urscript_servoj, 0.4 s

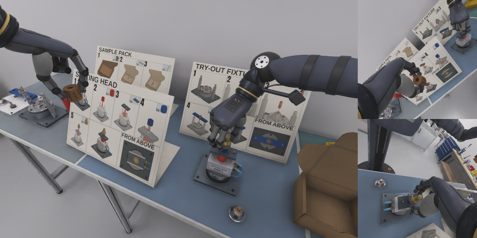R joints 111 34 -114 87 -34 74 92, 487 -106 161, 1 1 -100, -59 81 0, 37, tips 15 21 125, 24 72 126, 7 73 126, -10 40 66, -21 39 59. L joints 98 66 -57 111 97 -91 17, 466 270 331, 0 0 -100, -86 51 0, 25, tips 15 -26 124, 24 -66 125, 6 -66 125, -10 -43 56, -22 -42 51. Torso joints 670. Base. Camera 136 5 532, 77 5 -64, 6 -100 0
servoj([1.9416, 0.5969, -1.9920, 1.5172, -0.5931, 1.3001, 1.6138]) # right
rq_move(157) # right
set_thumb([0.015, 0.021, 0.125]) # right
set_index([0.024, 0.072, 0.126]) # right
set_middle([0.007, 0.073, 0.126]) # right
set_ring([-0.010, 0.040, 0.066]) # right
set_little([-0.021, 0.039, 0.059]) # right
servoj([1.7041, 1.1567, -0.9950, 1.9346, 1.7016, -1.5800, 0.2989]) # left
rq_move(188) # left
set_thumb([0.015, -0.026, 0.124]) # left
set_index([0.024, -0.066, 0.125]) # left
set_middle([0.006, -0.066, 0.125]) # left
set_ring([-0.010, -0.043, 0.056]) # left
set_little([-0.022, -0.042, 0.051]) # left
set_torso([0.670])
set_base([0.000, 0.000, 0.0000])

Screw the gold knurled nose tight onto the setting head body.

servoj([1.8700, 0.3489, -1.9273, 1.2836, -0.7104, 1.8028, 0.9508]) # right
servoj([1.7055, 1.1567, -0.9941, 1.9341, 1.7035, -1.5814, 0.2992]) # left
rq_move(228) # left
set_thumb([0.016, -0.038, 0.121]) # left
set_index([0.023, -0.059, 0.123]) # left
set_middle([0.006, -0.061, 0.123]) # left
set_base([0.000, 0.000, -0.0003])
